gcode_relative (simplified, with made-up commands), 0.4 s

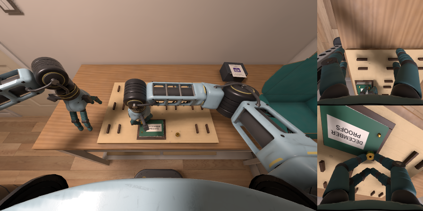R 374 85 60, 15 6 -99, -40 92 0, 12, tips 18 -13 130, 19 14 131, -19 6 128, -19 -6 128. L 368 294 110, 0 0 -100, 100 -1 0, 112, tips 19 65 131, 19 -65 131, -19 -66 131, -19 65 131. Base. Head 0 56. Camera 125 3 538, 56 0 -83, 0 -100 0

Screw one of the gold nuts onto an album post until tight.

T1 G91 G1 X-1.8 Y1.2 Z1.3 A0.2 B0.2 C6.8 S24.9
T1 M100 (thumb) 0.1 -14.4 2.5
T1 M100 (index) 1.0 19.4 4.3
T1 M100 (middle) 0.0 15.5 3.3
T1 M100 (ring) 0.0 -15.5 3.4
